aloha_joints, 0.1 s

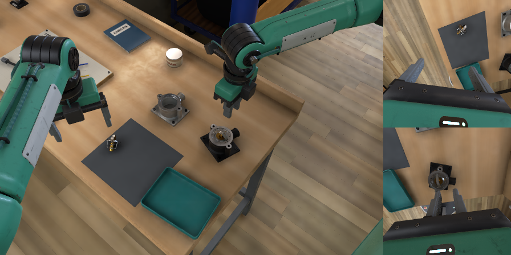R joints 90 36 -94 108 -91 86 -118, 544 -122 143, 0 1 -100, 17 -99 -1, 26. L joints 97 34 -93 81 95 -91 26, 685 207 215, 0 0 -100, -34 -94 0, 99. Torso joints 667. Camera 212 307 823, 43 -38 -82, -66 -75 0
[1.689, 0.600, -1.631, 1.407, 1.664, -1.592, 0.461, 0.90, 1.570, 0.631, -1.633, 1.885, -1.594, 1.501, -2.054, 0.23, 0.667]

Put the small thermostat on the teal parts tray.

[1.640, 0.522, -1.665, 1.320, 1.642, -1.526, 0.275, 0.72, 1.606, 0.704, -1.612, 1.909, -1.552, 1.536, -2.104, 0.23, 0.667]
